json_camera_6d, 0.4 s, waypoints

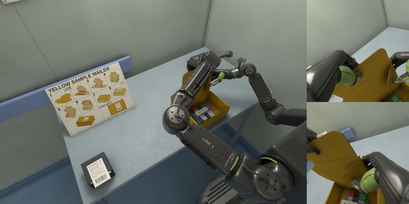R 317 -110 1051, -73 68 6, -49 -58 65, 32, tips 15 29 122, 21 76 125, 4 75 125, -13 75 122, -28 75 110. L 234 -163 956, 12 48 87, 34 80 -49, 0, tips 15 -41 124, 20 -54 125, 3 -50 125, -13 -47 121, -27 -48 109. Base. Camera 1687, -5 -66 -75
{"right": {"position": [0.317, -0.110, 1.051], "rotation": [-0.475, -0.448, -0.757, -0.487, -0.583, 0.650], "gripper": 0.032, "thumb": [0.015, 0.029, 0.122], "index": [0.021, 0.076, 0.125], "middle": [0.004, 0.075, 0.125], "ring": [-0.013, 0.075, 0.122], "little": [-0.028, 0.075, 0.110]}, "left": {"position": [0.234, -0.163, 0.956], "rotation": [0.933, -0.354, 0.065, 0.338, 0.802, -0.492], "gripper": 0.000, "thumb": [0.015, -0.041, 0.124], "index": [0.020, -0.054, 0.125], "middle": [0.003, -0.050, 0.125], "ring": [-0.013, -0.047, 0.121], "little": [-0.027, -0.048, 0.109]}, "base": [0.000, 0.000, 0.000]}

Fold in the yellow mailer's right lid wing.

{"right": {"position": [0.327, -0.111, 1.050], "rotation": [-0.495, -0.466, -0.733, -0.476, -0.561, 0.678], "gripper": 0.090, "thumb": [0.017, -0.008, 0.123], "index": [0.021, 0.093, 0.125], "middle": [0.004, 0.093, 0.126], "ring": [-0.012, 0.095, 0.122], "little": [-0.029, 0.094, 0.107]}, "left": {"position": [0.236, -0.161, 0.958], "rotation": [0.933, -0.353, 0.067, 0.339, 0.801, -0.494], "gripper": 0.000, "thumb": [0.018, -0.080, 0.100], "index": [0.019, -0.030, 0.112], "middle": [0.006, -0.036, 0.117], "ring": [-0.011, -0.040, 0.117], "little": [-0.027, -0.047, 0.108]}, "base": [0.000, 0.000, 0.000]}
